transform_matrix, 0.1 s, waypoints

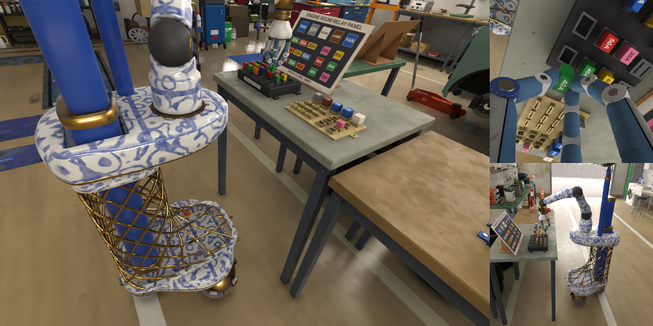R 488 97 977, -1 0 -100, 100 1 -1, 7, tips 0 -23 146, 5 3 146, -5 3 146. Base. Camera -129 -655 1254, 44 64 -63, 85 -52 7
matrix: -0.007 1.000 -0.010 0.488 1.000 0.007 -0.004 0.097 -0.004 -0.010 -1.000 0.977; gripper: 0.007; thumb: 0.000 -0.023 0.146; index: 0.005 0.003 0.146; middle: -0.005 0.003 0.146
base: 0.000 0.000 0.000

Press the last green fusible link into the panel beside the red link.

matrix: -0.009 1.000 0.006 0.488 1.000 0.009 0.003 0.137 0.003 0.006 -1.000 0.968; gripper: 0.030; thumb: 0.000 0.005 0.131; index: -0.026 -0.015 0.116; middle: 0.027 -0.016 0.115
